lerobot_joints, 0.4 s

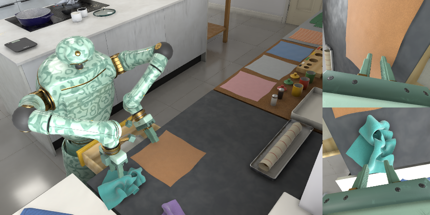R joints 138 27 -124 81 -88 92 -75, 620 -187 882, -1 -1 -100, 100 1 -1, 39. L joints 136 19 -127 126 -150 80 7, 556 83 818, 66 1 -76, -76 -2 -66, 22. Torso joints 143. Base. Camera 1297 -563 1734, -58 55 -60, 72 69 -6
{"right_j1.pos": 138.1, "right_j2.pos": 26.7, "right_j3.pos": -123.7, "right_j4.pos": 81.2, "right_j5.pos": -88.2, "right_j6.pos": 92.1, "right_j7.pos": -75.0, "right_grip.pos": 35, "left_j1.pos": 136.3, "left_j2.pos": 18.7, "left_j3.pos": -126.6, "left_j4.pos": 125.6, "left_j5.pos": -149.7, "left_j6.pos": 79.7, "left_j7.pos": 7.3, "left_grip.pos": 20, "t1.pos": 143.3, "forward.pos": 0.0, "left.pos": 0.0, "turn_left.pos": 0.0}

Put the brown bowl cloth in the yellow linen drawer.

{"right_j1.pos": 134.6, "right_j2.pos": 19.2, "right_j3.pos": -121.5, "right_j4.pos": 76.1, "right_j5.pos": -87.6, "right_j6.pos": 91.5, "right_j7.pos": -71.6, "right_grip.pos": 35, "left_j1.pos": 137.7, "left_j2.pos": 24.5, "left_j3.pos": -123.5, "left_j4.pos": 118.3, "left_j5.pos": -129.3, "left_j6.pos": 72.5, "left_j7.pos": -10.2, "left_grip.pos": 23, "t1.pos": 143.4, "forward.pos": 0.0, "left.pos": 0.0, "turn_left.pos": 0.0}
